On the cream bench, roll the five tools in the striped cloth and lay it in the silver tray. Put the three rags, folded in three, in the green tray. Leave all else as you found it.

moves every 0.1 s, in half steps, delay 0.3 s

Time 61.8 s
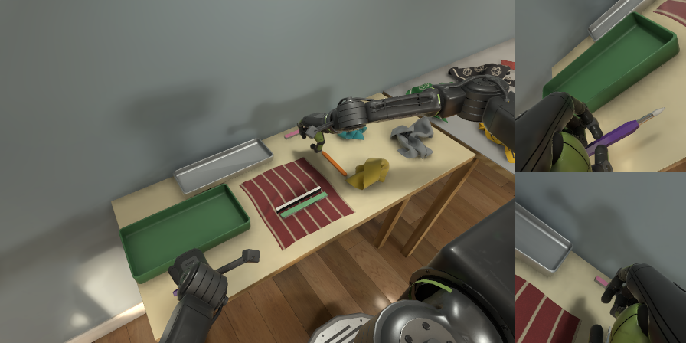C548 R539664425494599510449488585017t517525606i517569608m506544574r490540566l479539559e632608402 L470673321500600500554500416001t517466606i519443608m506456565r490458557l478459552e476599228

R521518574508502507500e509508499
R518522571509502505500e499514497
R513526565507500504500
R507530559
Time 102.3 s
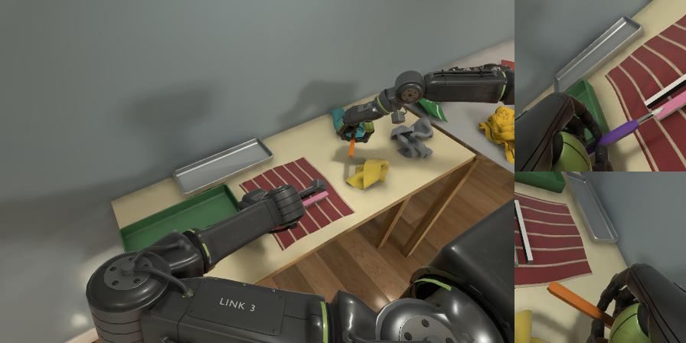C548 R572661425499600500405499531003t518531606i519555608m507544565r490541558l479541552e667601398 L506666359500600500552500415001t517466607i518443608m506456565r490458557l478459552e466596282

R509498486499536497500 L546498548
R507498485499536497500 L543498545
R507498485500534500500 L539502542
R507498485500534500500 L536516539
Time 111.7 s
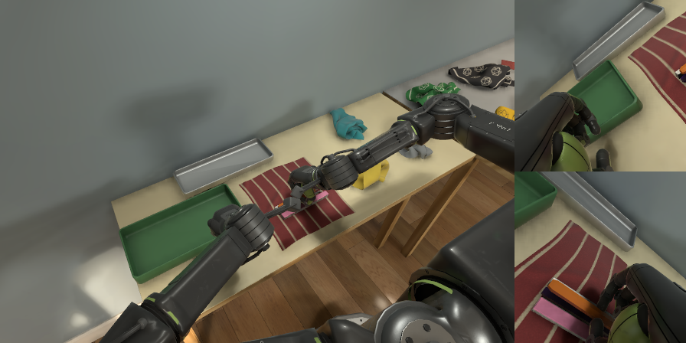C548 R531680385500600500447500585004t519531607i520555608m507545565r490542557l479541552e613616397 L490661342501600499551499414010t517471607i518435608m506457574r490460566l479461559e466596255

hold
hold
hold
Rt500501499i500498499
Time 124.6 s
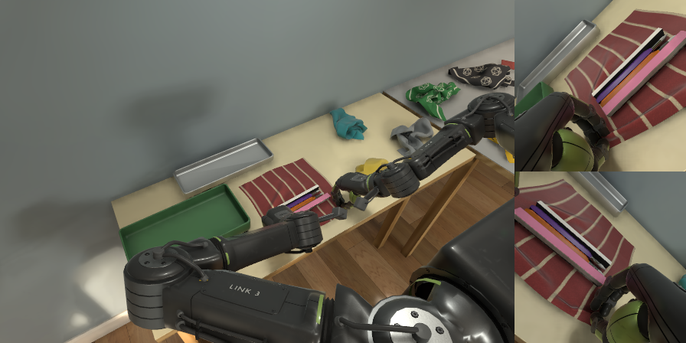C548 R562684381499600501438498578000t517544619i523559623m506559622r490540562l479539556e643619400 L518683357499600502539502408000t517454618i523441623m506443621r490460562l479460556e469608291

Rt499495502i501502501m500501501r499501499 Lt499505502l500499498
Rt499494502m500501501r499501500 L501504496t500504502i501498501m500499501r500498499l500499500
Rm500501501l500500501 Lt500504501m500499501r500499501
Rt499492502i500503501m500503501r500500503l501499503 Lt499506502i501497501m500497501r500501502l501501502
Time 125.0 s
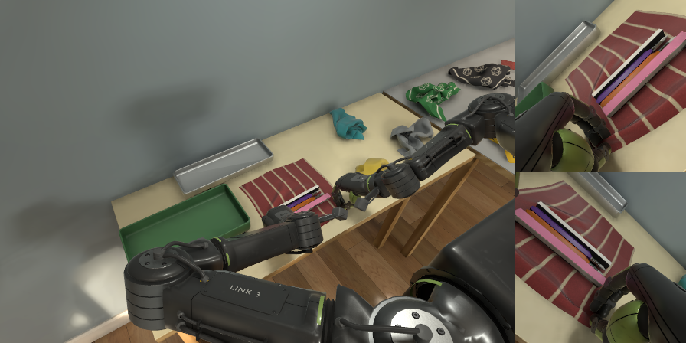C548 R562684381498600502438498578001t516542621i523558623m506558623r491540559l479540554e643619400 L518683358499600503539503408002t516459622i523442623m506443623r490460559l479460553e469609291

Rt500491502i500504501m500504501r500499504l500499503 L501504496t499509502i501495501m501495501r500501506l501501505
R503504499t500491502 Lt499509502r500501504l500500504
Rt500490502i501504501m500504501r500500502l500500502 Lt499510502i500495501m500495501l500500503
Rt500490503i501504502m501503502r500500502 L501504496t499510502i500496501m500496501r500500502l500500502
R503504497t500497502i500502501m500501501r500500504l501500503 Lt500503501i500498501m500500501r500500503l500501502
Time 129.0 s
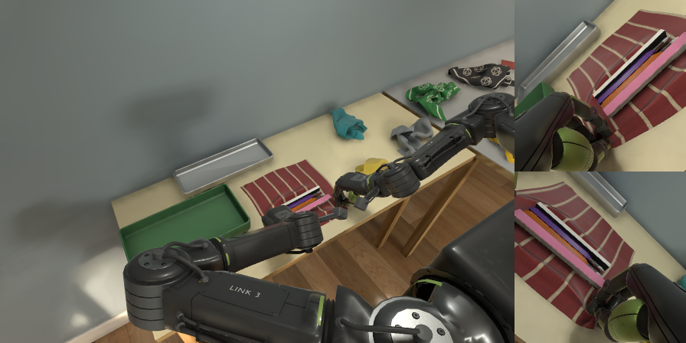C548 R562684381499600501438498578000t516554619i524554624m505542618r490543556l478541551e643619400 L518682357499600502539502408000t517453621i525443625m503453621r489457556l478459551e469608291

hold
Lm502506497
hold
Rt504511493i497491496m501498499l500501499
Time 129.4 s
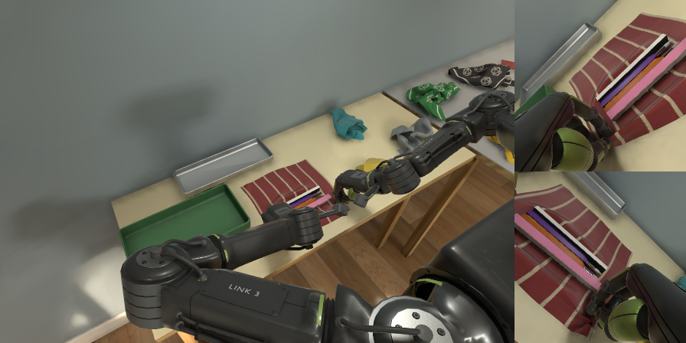C548 R562681382499600501438498578000t515556618i525551624m505542618r490543556l478541551e643617400 L518680358500600502539502408000t517452621i525443625m503454620r489457556l478459551e469607291

R501496498t503508495i498493497m501500500r500501499 Li495517493m501507496
R503492499t501499500i499498500m500505502r500499501l500499501
R503488497t498484505i500504502m500513505r500498506l501498505 Lt502475485m500508495
R505484497t498474507i501510503m500518505r500497509l501498506 Lt501474485
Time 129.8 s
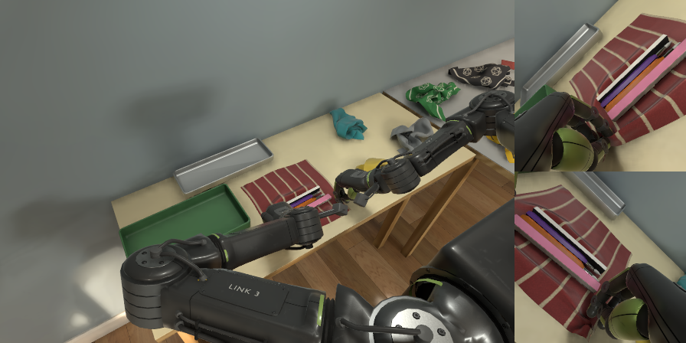C548 R562681382499600501438498578000t517560617i524549623m505542618r490543556l478542550e643617400 L518680358499600502539502408000t518452621i526443625m504453621r489457556l478459551e469607291

R505478497t498474507i502510503m500519506r500499505l501498507 Li493518492
R506476495t498475507i502510503r500500502
R506478495i502509504m499517508r500500502
R505482497l500500502 Li497522491
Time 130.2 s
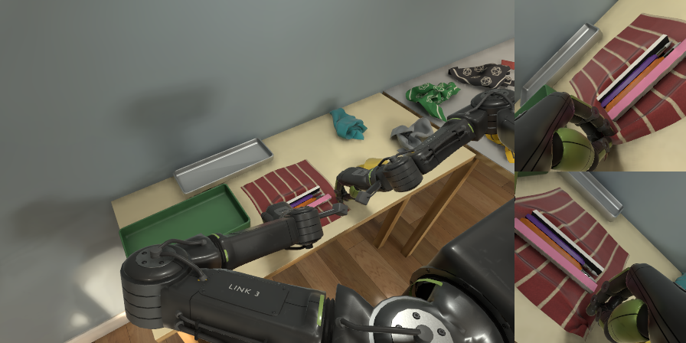C548 R562679382499600501438498578000t516556616i525551624m505545617r490541562l479540555e644616401 L518680358499600502539502408000t520452621i527442626m508452622r489457556l478459551e469607291

R504486499500498500500i499501500m500503501r500500502
R503492499i499502500r500500502 Lm498507496
Rt500500501m501499500
Ri499501499
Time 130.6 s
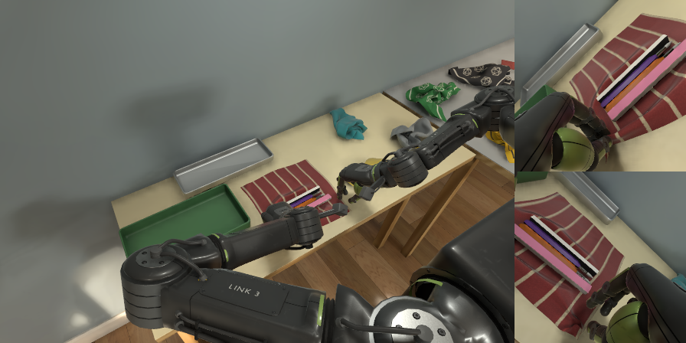C548 R563675382499600501438498578013t514533623i527561628m504562624r490541564l479539559e644614401 L518680358499600502539502408000t520451621i521440626m507454621r489457556l478459551e469607291

hold
Ri499498499m501499501
Rt500501500i499499499
Rt501501500i499499498
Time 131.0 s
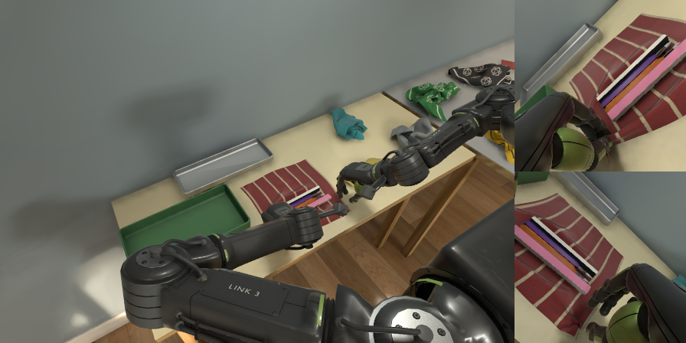C548 R563674382499600501437498578015t514532624i525562627m505561625r490541566l479539560e645614401 L518680358499600502539502408000t521451621i522440626m507455620r489457556l478459551e469607291

R501500498
hold
R501498498
hold
hold
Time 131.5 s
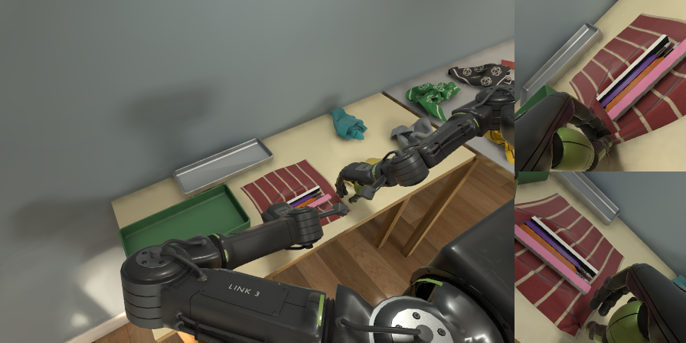C548 R563674381499600501437498578012t515533624i524560625m506561626r490541566l479539560e645614401 L518680358499600502539502408000t521451621i522440626m506456620r489457556l478459551e469607291

R501498498i500500501
Rt500494501i500508502m500496497
Rt499480503i498523504m499485483
Rt500466501i495535500m499481464
Rt501464498i495534496m499489462
Rt501473496i495522495m501498472
Ri495511497m501500486
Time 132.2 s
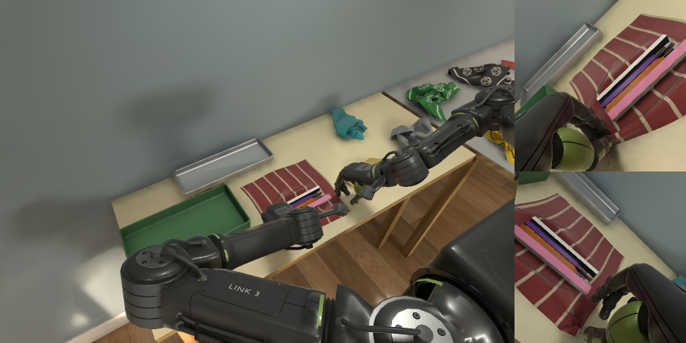C548 R563674381499600501437498578027t515521627i523577629m506549614r490541566l479539560e645614401 L518680358499600502539502408000t521451621i522440626m506456620r489457556l478459551e469607291

hold
Rm500501495
Rt499506501i499494501
Rt500511501i500488501
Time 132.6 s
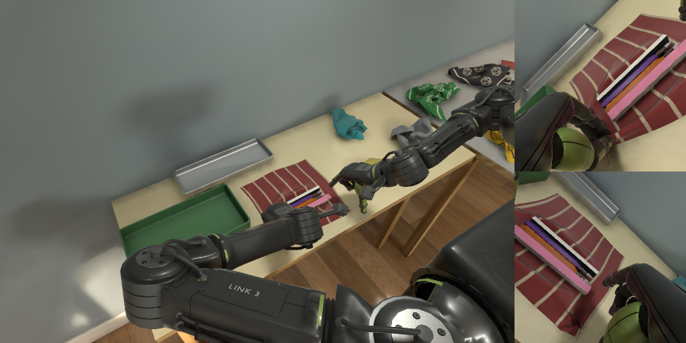C548 R563674381499600501437498578070t515489623i516606624m506542578r490541566l479539560e645614401 L518680358499600502539502408000t521451621i522440626m506456620r489457556l478459551e469607291

R501500498t500515501i500488501
Rt500512500i500492499
Rt500512500i500491499
Rt500513500i500489500
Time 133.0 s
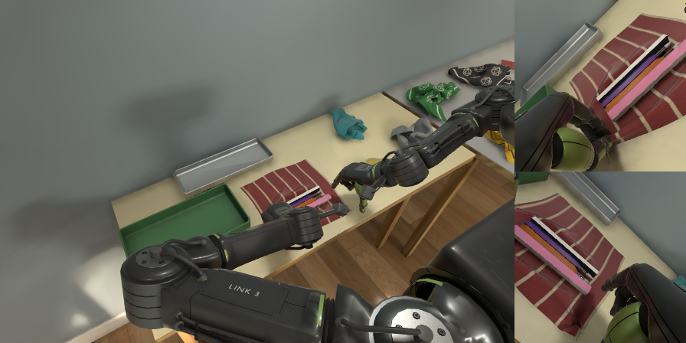C548 R563674381499600501437498578058t515496624i515595626m506544574r490541566l479539560e645614401 L518680358499600502539502408000t521451621i522440626m506456620r489457556l478459551e469607291

Rt500513500i500487500
Rt500511500i500488500
Rt500509500i500488500
Rt500508500i500490500
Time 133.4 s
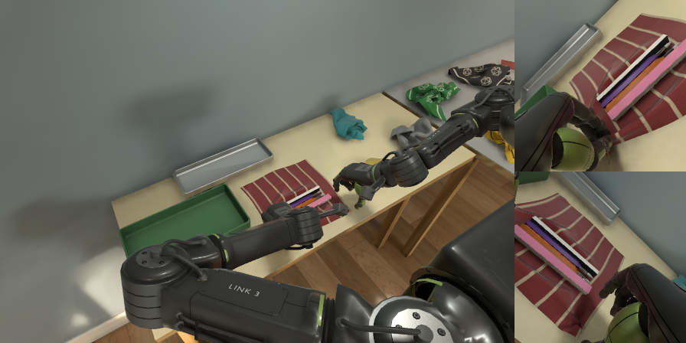C548 R563674381499600501437498578036t515512624i515582625m506544574r490541566l479539560e645614401 L518680358499600502539502408000t521451621i522440626m506456620r489457556l478459551e469607291

Rt500507500i500495500
Rt500503500i500496500
hold
Rt500506498i500491498m500500499r500500499l500500498
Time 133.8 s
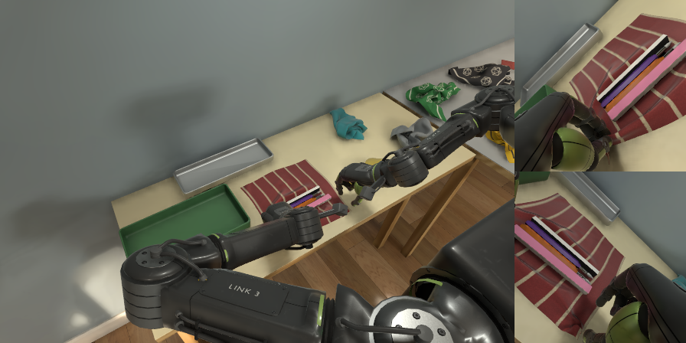C548 R563674381499600501437498578019t515523625i515570626m506544574r490541566l479539560e645614401 L518680358499600502539502408000t521451621i522440626m506456620r489457556l478459551e469607291

Rt500501500i500498500m501500500r500499500l500500499
R500498500i500501500
R498500499t500498501m500500501
R496500499
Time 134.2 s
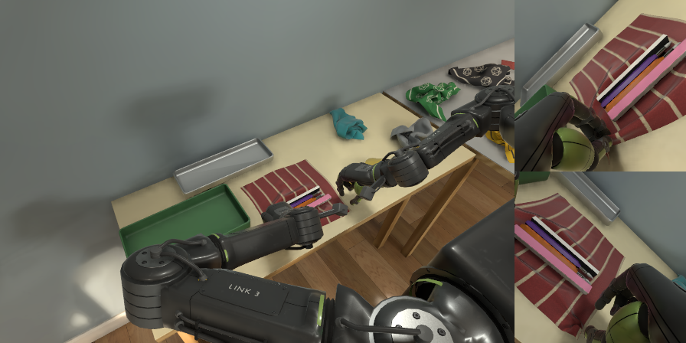C548 R563674381499600501437498578010t515528624i515563625m506544574r490541566l478539559e644614401 L518680358499600502539502408000t521451621i522440626m506456620r489457556l478459551e469607291

R496502499
hold
R501502498
R501502498500502500500
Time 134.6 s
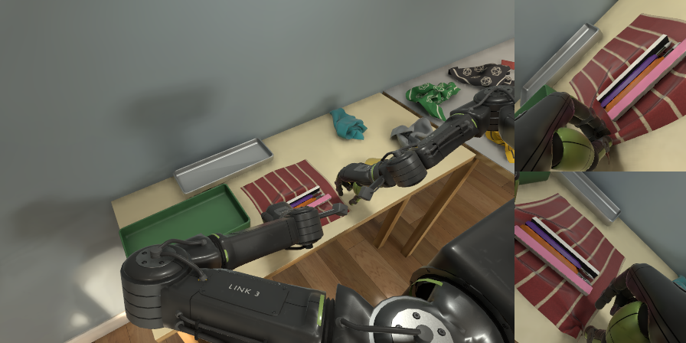C548 R562675381499600501437498578013t515527625i516566625m506544574r490540566l478539559e644614401 L518680358499600502539502408000t521451621i522440626m506456620r489457556l478459551e469607291

R500502500
R500502500
hold
R501502498
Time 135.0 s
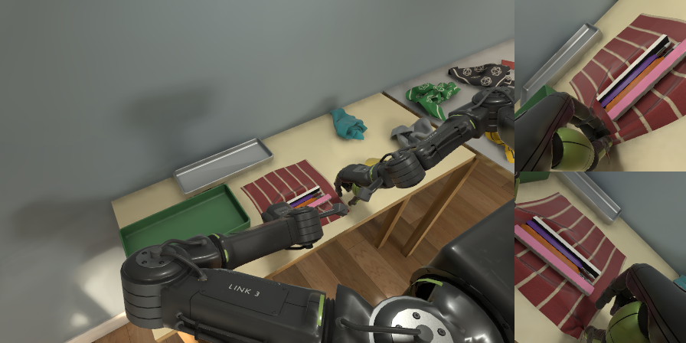C548 R562676381499600501438499578013t515527625i516566625m506544574r490540566l478539559e643615401 L518680358499600502539502408000t521451621i522440626m506456620r489457556l478459551e469607291

R503504499
R503504499
hold
R501502498
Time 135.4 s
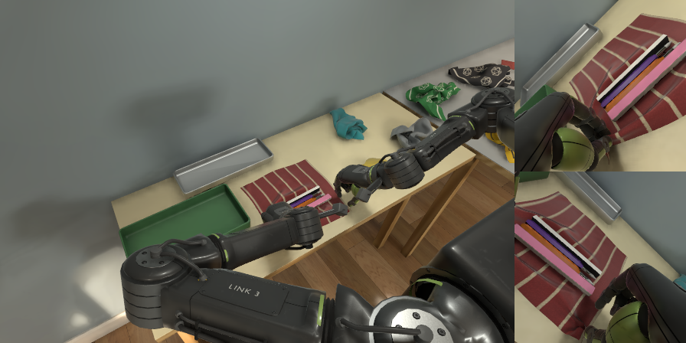C548 R562676381499600501438498578013t515527625i516566625m506544574r490540566l478539559e643615401 L518680358499600502539502408000t521451621i522440626m506456620r489457556l478459551e469607291

R501504498
R501504498
R503502499
R503502499
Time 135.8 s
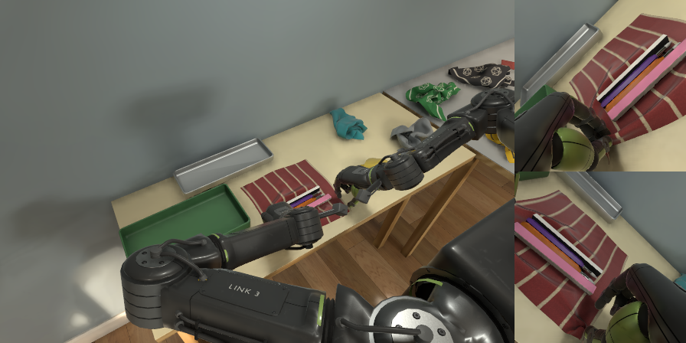C548 R562677381499600501438498578013t515527625i516566625m506544574r490540566l478539559e643616401 L518680358499600502539502408000t521451621i522440626m506456620r489457556l478459551e469607291

R500504500
R500504500
Re497494501
R503500499
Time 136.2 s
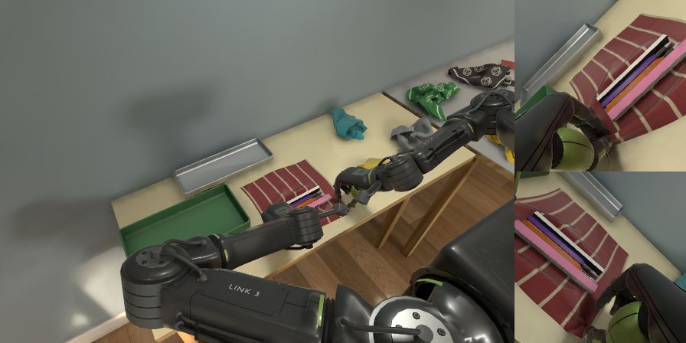C548 R562679381499600501438499578013t515527625i516566625m506544574r490540566l478539559e643617401 L518680358499600502539502408000t521451621i522440626m506456620r489457556l478459551e469607291

R501500498
hold
hold
hold
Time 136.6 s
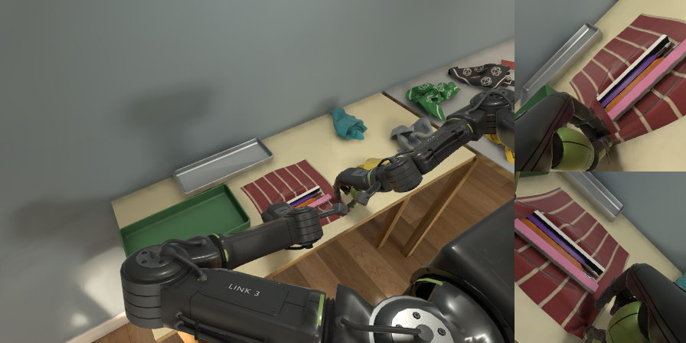C548 R562679382499600501438498578013t515527625i516566625m506544574r490540566l478539559e643616401 L518680358499600502539502408000t521451621i522440626m506456620r489457556l478459551e469607291

R501504498502500501500
R499510497
R498514499501498503500
R498512499
R501506498502500501500
hold
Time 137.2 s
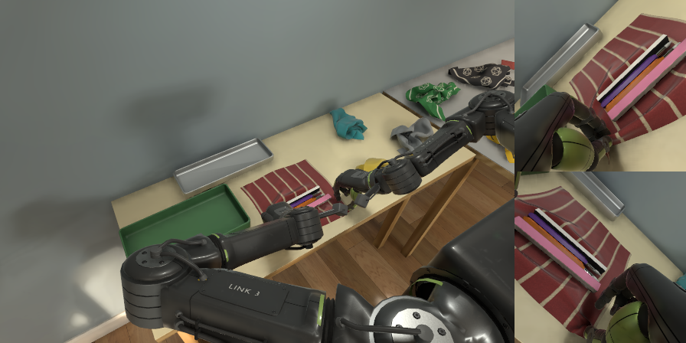C548 R562681381499600502438498578013t515527625i516566625m506544574r490540566l478539559e643617400 L518680358499600502539502408000t521451621i522440626m506456620r489457556l478459551e469607291

R501498498
hold
hold
R501500498
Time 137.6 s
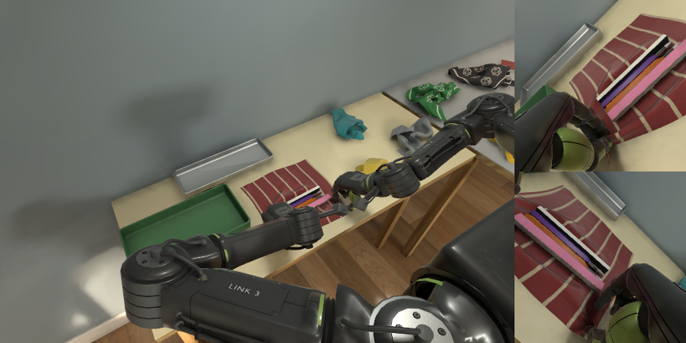C548 R561683381498600503437496578013t515527625i516566625m506544574r490540566l478539559e642619400 L518680358499600502539502408000t521451621i522440626m506456620r489457556l478459551e469607291

R501502498
R500504500
hold
R503504499
Rt500501500
hold
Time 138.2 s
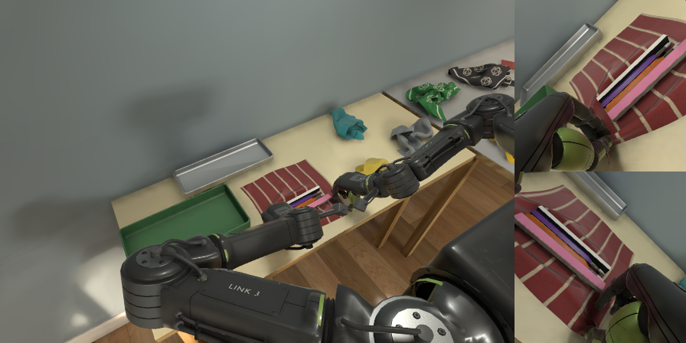C548 R561683381498600503437496578013t515526625i516566625m506544574r490540566l478539559e642619400 L518680358499600502539502408000t521451621i522440626m506456620r489457556l478459551e469607291

R502502501
hold
Rt501501500
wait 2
Rt501504499i500498499
Rt501510498i501493498m500500498r500501498l501501499
Rt501515496i501487497m500500497r500500497l501501497
Rt502515495i502487496m500500497r500500497
Rt501507498i501493498m500500497r500500497l501500498
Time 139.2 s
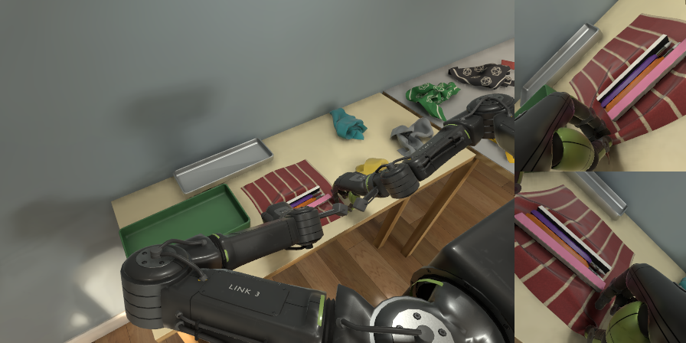C548 R561683381498600503437497578010t515528624i516564625m506544574r490540566l478539559e642619400 L518680358499600502539502408000t521451621i522440626m506456620r489457556l478459551e469607291

R501500498t500500501i500501501m500500497r500500497l500500498
Rt499497502i499503502m500500497r500500497l500500498
R503502499t499496502i499504502m500500497r500500497l500500498
R502504501m500500497r500501498l500501498
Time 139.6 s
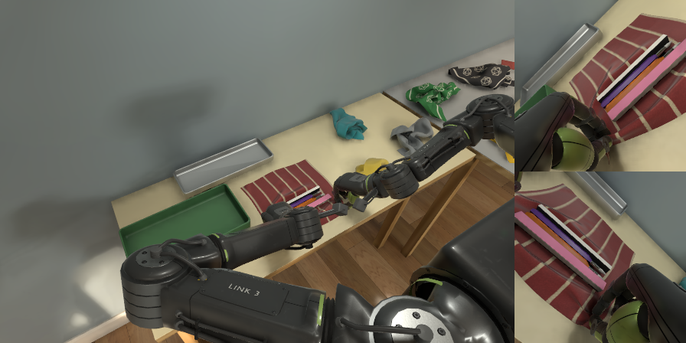C548 R561684381498600503437497578000t516540621i517554622m506544571r490540562l479540556e642619400 L518680358499600502539502408000t521451621i522440626m506456620r489457556l478459551e469607291

Rm500500499l500501500
R503504499r499501501l500500501
Rt499494502i499504501m500500502r500500502
R503502499t499493503i499504502m500500507r500499507l500499506
Rt499492503i499504502
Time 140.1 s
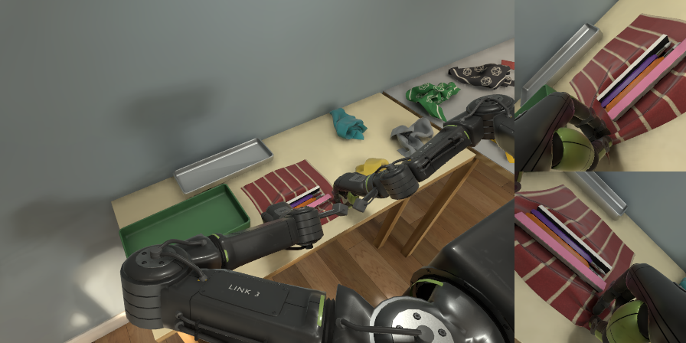C548 R561684381498600503437496578000t516540622i516556624m506544567r490540559l479540553e642620400 L518680358499600502539502408000t521451621i522440626m506456620r489457556l478459551e469607291

Rt500498501i499500500
Rt500507498i501491497m500500499r500501499l501500499
Rt501513496i502485495m500500497r500500497
R504502499t502514495i503485495l501500497
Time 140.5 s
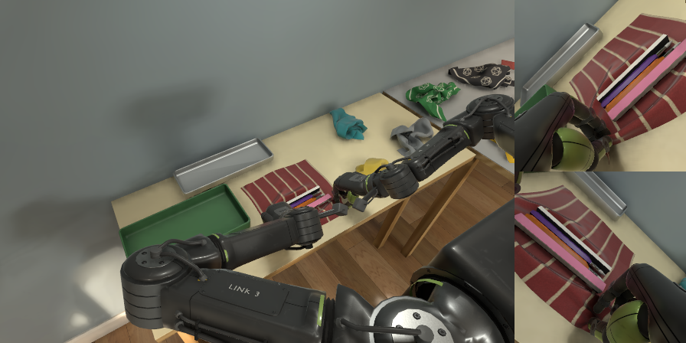C548 R561683381498600503437496578000t515538624i516560626m506544573r490540566l478539559e642619400 L518680358499600502539502408000t521451621i522440626m506456620r489457556l478459551e469607291

Ri502488495m500500497r500500497
Ri502487495m500500497r500500497l500500498
Rt501512496m500500497r500500497l500500498
Rm500500497r500500497l500500498
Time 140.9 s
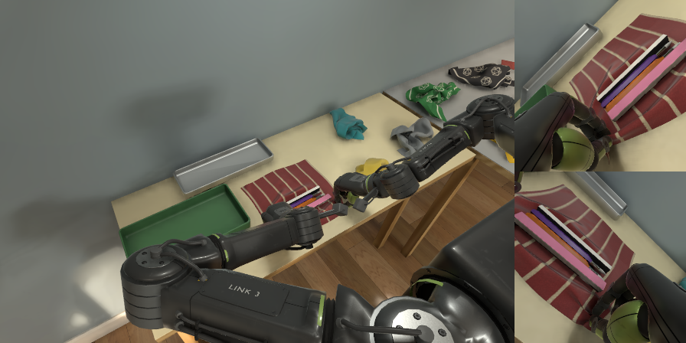C548 R561684381498600503437496578000t515541623i517555624m506544571r490540563l479539557e642620400 L518680358499600502539502408000t521451621i522440626m506456620r489457556l478459551e469607291

R503502499t502513495m500500497r500500497l500501498
Rm500500497l500501498
Rm500500497r500501498l500501498
R502504501m500500497l500501498
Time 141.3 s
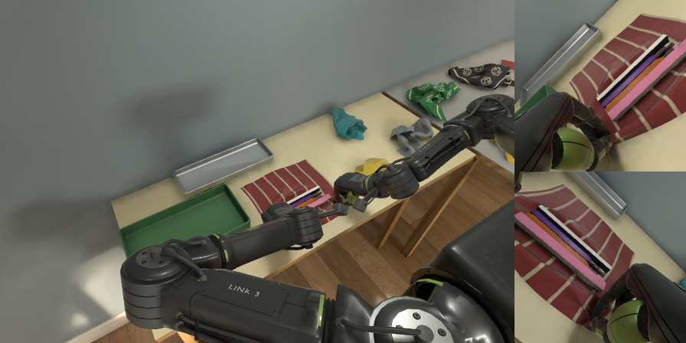C548 R561684381498600503437496578000t515542623i516555625m507544567r491540560l479540554e642620400 L518680358499600502539502408000t521451621i522440626m506456620r489457556l478459551e469607291

Rm500501498
Rr499501499l500501499
hold
R502502501r499501499 Lt499479489i498520492m499503499
R502500501r500501499 L502496501t498482491i499518493m499501499
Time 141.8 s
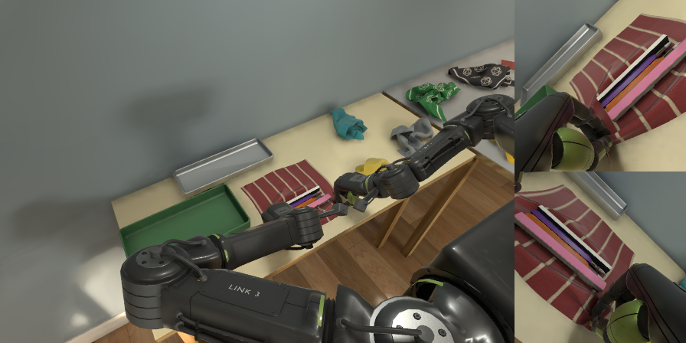C548 R561684381498600503437496578000t515542623i516555625m507545563r490541557l478542551e642620400 L518680358499600502539502408000t521451621i522440626m506456620r489457556l478459551e469607291

R501494503r500502499 L502492501t497485493i499517494m499500500
R501490503498500499500 L500490500t497487494i499516495
R499486502 L500490500498500499500t497488495i498515495m500499501
R499484502 L500490500t497489495
R499484502499500497500 L500490500i497514495
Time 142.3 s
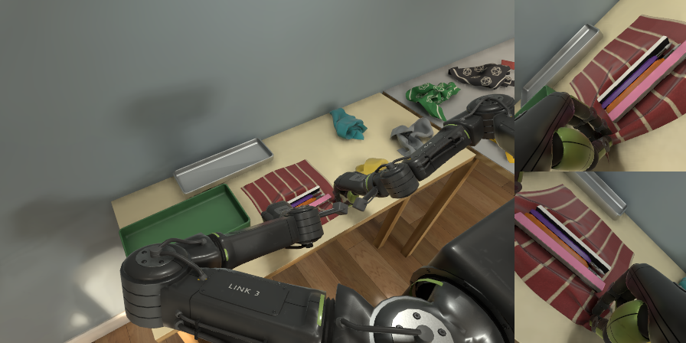C548 R561683382498600503437497578000t515542623i516555625m507545563r490542556l478542551e643619400 L518679358500600502539502408000t521451621i524440627m505456620r489457556l478459551e469606291

R499484504 L500490500t497490495m500499501
R499484504498500499500 L500490500
R499486502 L500490500498500499500t497490496
R499488502 L502490501
